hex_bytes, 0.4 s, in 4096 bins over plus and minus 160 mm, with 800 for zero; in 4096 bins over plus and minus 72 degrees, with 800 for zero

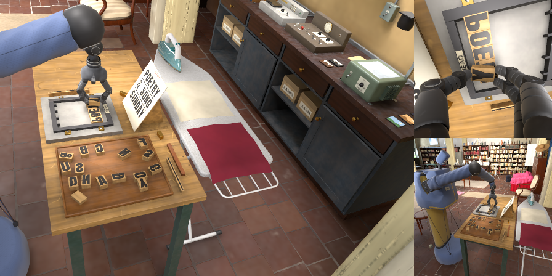R -354 973 1312, -1 100 -1, -99 -1 -15, 46, tips 0 -35 176, 15 34 178, -15 34 178. Base. Camera 1917, 12 64 76, 98 -18 0

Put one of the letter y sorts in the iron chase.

5B99058537F48086ABCAE800800800800800800800800800800800800
